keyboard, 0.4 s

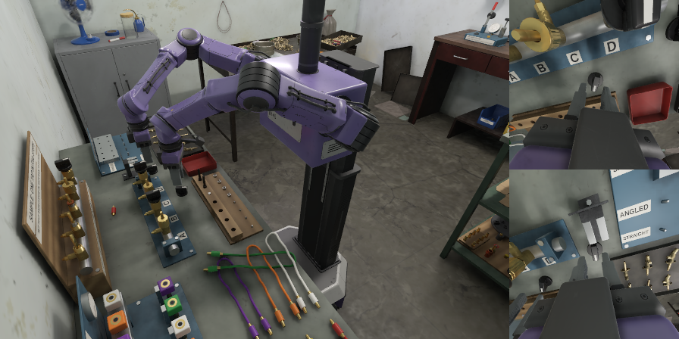R -396 637 914, 0 100 0, -39 0 92, 30. L -261 638 789, 0 100 0, -4 0 100, 30. Base. Camera 1548, -1 61 79, 100 1 0

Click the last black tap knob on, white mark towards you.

R> f3 L> f3 w1 e1
